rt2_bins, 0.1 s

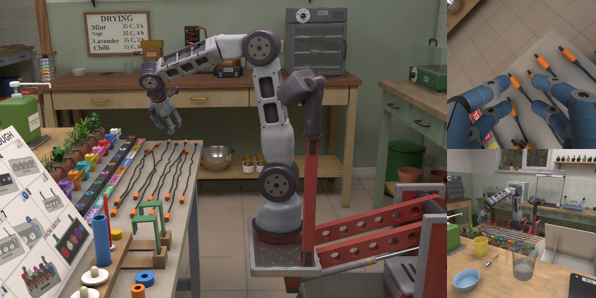R 687 -229 878, -11 -54 -83, -77 57 -27, 24, tips 18 -20 147, 18 20 147, -18 20 147, -18 -20 147. Base. Camera 437 1382 1295, 3 -95 -30, -100 -2 -2

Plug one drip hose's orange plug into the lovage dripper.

0 128 125 127 121 139 149 205 128 128 128 128 128 128 128 128 128 128 128 128 128 128 128
